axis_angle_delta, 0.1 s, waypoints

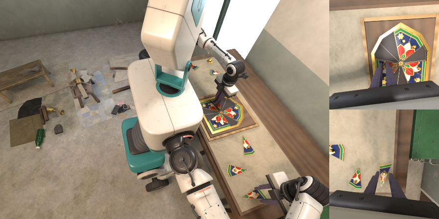R 361 -426 63, 0 0 -100, -12 -99 0, 36. L 410 70 60, 0 0 -100, 10 -100 1, 11. Base. Camera -64 -324 795, 18 49 -85, 96 -29 3

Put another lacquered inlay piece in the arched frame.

right position: 0.0 0.0 -2.2; rotation: 0.02 -0.13 0.99 0.4
left position: -0.2 0.1 -1.0; gripper: 0.0
base: 0.0 0.0 0.0
